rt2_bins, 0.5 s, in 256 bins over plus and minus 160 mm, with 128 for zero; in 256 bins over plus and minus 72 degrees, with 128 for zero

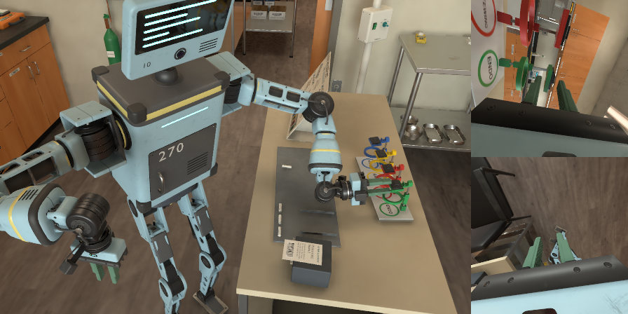R 334 -403 205, 0 -2 -100, -80 -59 1, 29. L 569 486 124, 67 73 14, -11 -10 99, 32. Base. Camera 968 -537 992, -60 52 -60, 66 75 -1

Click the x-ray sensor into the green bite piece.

0 128 128 128 128 128 128 188 155 159 134 127 128 128 181 128 128 128
